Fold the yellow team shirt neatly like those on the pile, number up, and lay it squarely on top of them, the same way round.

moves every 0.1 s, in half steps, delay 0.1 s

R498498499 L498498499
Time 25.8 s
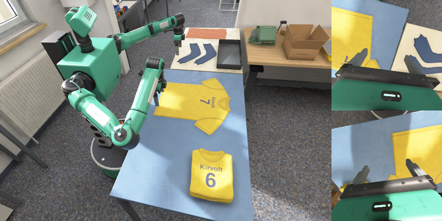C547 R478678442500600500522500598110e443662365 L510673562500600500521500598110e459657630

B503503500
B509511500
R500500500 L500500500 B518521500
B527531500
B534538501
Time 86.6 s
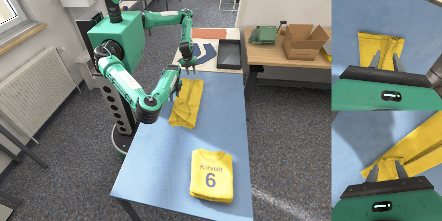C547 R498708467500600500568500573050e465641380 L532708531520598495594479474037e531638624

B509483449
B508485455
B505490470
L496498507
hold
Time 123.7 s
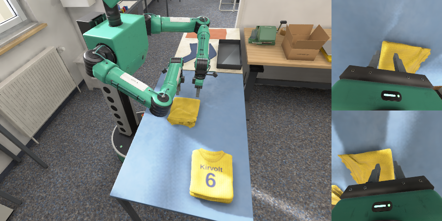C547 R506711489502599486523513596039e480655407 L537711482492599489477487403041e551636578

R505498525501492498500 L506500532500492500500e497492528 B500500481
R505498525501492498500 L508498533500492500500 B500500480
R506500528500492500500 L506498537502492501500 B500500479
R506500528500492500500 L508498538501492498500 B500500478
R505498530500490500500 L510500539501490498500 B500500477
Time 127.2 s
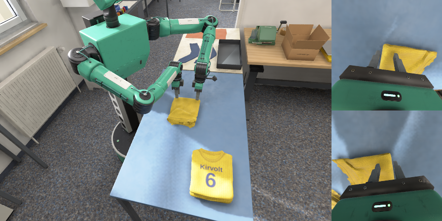C547 R504719489502599487524512596039e458658415 L537720482492599490476488404041e563635573

R497524501 L498524499
R497520501 L497522501
R498516499 L497516501
R498512499 L498512499
R496508498 L498508499
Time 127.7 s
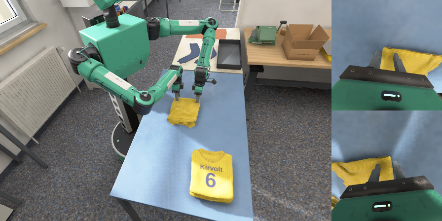C547 R504725489502599487524513596039e458660416 L537726482492599490476488404041e563637571

hold
R497500501
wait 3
R498500499 L497500501
R498502499 L497502501
R498504499
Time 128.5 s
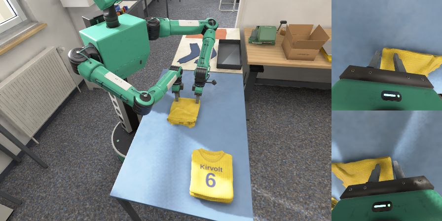C547 R504726489502599487524513596039e458661416 L537726482492599490476488404041e563638571

L498500499
R498502499 L496500498
R498502499
R496502500 L497500501
R496502500 L497502501
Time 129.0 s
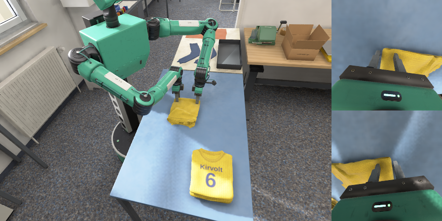C547 R504727489502599487524513596039e458661416 L536727482492599489476488404041e563638571

R498502499
L498500499
L498500499
R498502499
L498502499
hold
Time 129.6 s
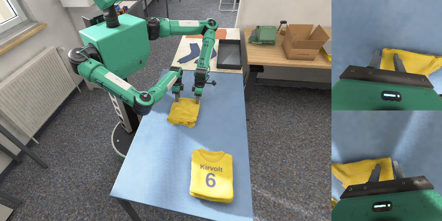C547 R504727489502599486524513596039e458661416 L536727482492599489476488404041e563638571

hold
L497500501
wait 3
R498504499
L498502499
R496502500
R496502498503500499497 L498502499500500500496
R497502496 L496502498
R496502495500500500495 L497500496500500500493
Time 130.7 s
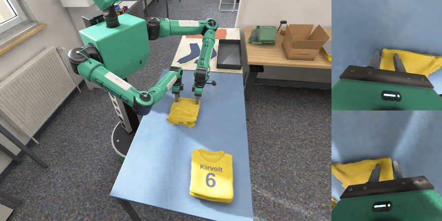C547 R504727488502599487524512596036e457661416 L536728481492599489476487404037e563638571

R496502494 L497500496
R497502496500500500496 L497502496503500499494
R497502496 L497502496
R496502495502500501494 L497502496500500500496
R496502494 L497502496
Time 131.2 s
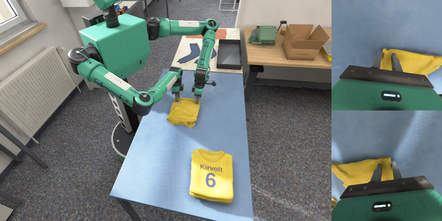C547 R504727487502599487524512596025e457661415 L536727480492599489476488404025e563639569

R496502494501500498495 L497502496500498500495
L497502496
R497502496500500500495 L497502496503500499495
R496502494 L497502496
R496502494500500500495 L497502496500500500495
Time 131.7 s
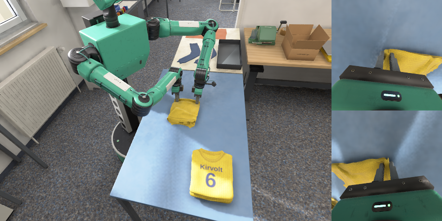C547 R504727486502599487524512596017e456660414 L536727479492599489476488404017e563639568

R496502494 L497502496
R496502495500500500493 L497502496500500500493
R496502495500500500493 L497502496501500498493
L497502496
R496504498 L498500499500500500500
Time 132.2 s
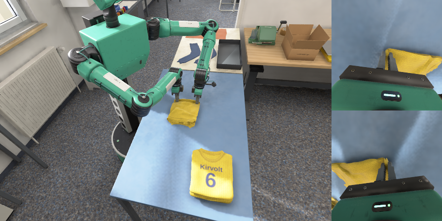C547 R503727485502599487524512596008e456660413 L536727478492599489476488404009e563639567

L498502499
hold
R496502498
hold
hold
hold
R496504498
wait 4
R496502498
hold
hold
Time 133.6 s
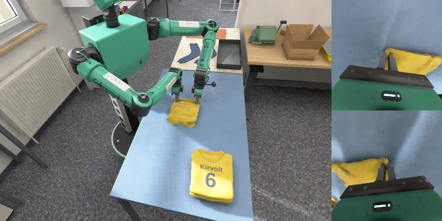C547 R503727485502599487524512596008e456660413 L535727478492599489476488404009e563639567

R496504498
hold
hold
hold
hold
R496502498
hold
hold
R496504498
hold
hold
hold
hold
hold
R496502498
hold
L498504499
R496504498
L498502499
hold
hold
hold
hold
R496502498
hold
hold
R496504498
hold
hold
L498502499
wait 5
R496502498
hold
hold
R496498498 L498496499
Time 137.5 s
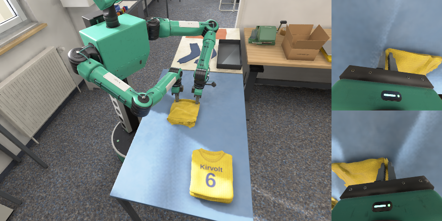C547 R503727485502599487524512596008e456660413 L535727478492599489476488404009e563639567

R497490496497500501500 L497490496498500499500
R497482496 L497482496496500500500
R497476496496500500500 L497474496
R497470496495500502500 L496468495497500501500
R496466494495500502500 L494466495496500500500
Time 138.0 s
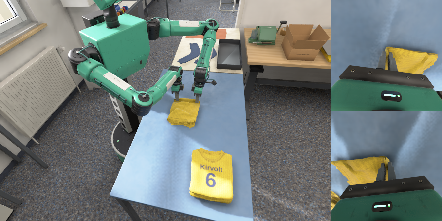C547 R503722484501599484524515596008e457657413 L535722477491599487476485404008e563637569

R496464494 L496466494496500500500
R496464494497500501500 L496466494497500501500
R496466494497500501500 L495464493497500501500
R496466494497500501500 L495464493497500501500
R496466491496500500500 L496466491497500501500
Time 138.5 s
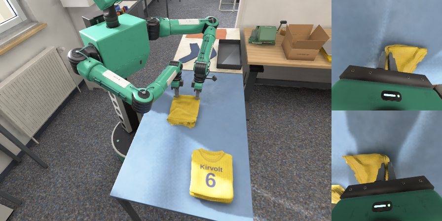C547 R503712482501598481523518596008e459651411 L535713476491598484477482404008e563634571

R496468491 L496466491497502501500
R496472491497500501500e500492496 L496470494497502501500
R497476492 L496476494497500501500
R496482495497500501500 L496482494
R497486496 L497486496
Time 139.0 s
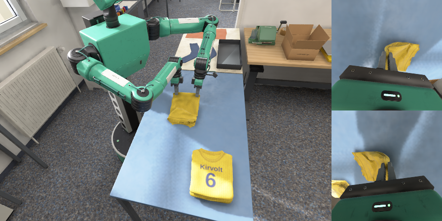C547 R503705480500598479523521595008e459648410 L534706473490598482476480405008e563632571

hold
hold
hold
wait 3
R496490498 L496490498
R496482498 L496482498
